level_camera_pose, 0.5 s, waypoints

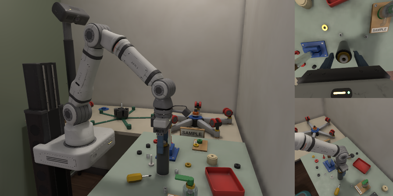R 55 349 714, -1 100 0, -31 0 -95, 66. Camera 465, 0 22 98, 100 1 0
R514587428499600500469500405066

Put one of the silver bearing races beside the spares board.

R516565439499600500469500405036
